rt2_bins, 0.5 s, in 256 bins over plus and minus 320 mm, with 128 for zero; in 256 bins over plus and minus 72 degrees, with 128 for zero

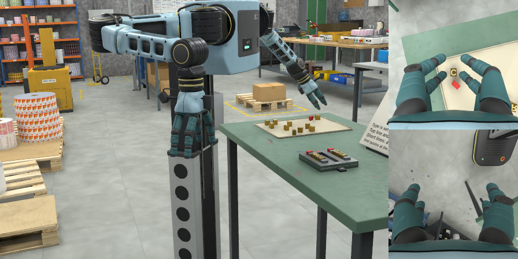R 150 -480 1071, 0 0 -100, 0 100 0, 112, tips 19 -66 131, 19 66 131, -19 66 131, -19 -66 131. L 203 715 940, 48 25 -84, 47 -88 1, 24, tips 19 20 131, 19 -20 131, -19 -20 131, -19 20 131. Base. Camera 627 -1361 1369, -46 85 -25, 88 46 -4

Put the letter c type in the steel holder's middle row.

0 128 128 128 128 128 128 0 128 128 128 128 128 128 128 128 128 128 128 128 129 127 128 128 128 128 199 128 128 128 128 128 128 128 128 128 128 128 128 128 128 128
